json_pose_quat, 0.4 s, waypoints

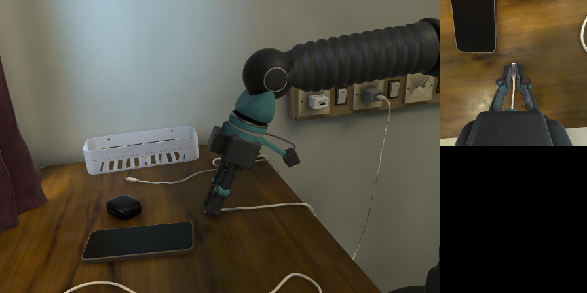R 457 358 770, 32 27 -91, 65 -76 0, 9. Camera 123 829 1100, 52 -77 -37, -84 -53 -6
{"arm": {"position": [0.457, 0.358, 0.770], "rotation": [0.075, -0.917, -0.335, -0.203], "gripper": 0.009}}

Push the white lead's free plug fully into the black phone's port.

{"arm": {"position": [0.458, 0.394, 0.790], "rotation": [0.073, -0.917, -0.336, -0.203], "gripper": 0.000}}
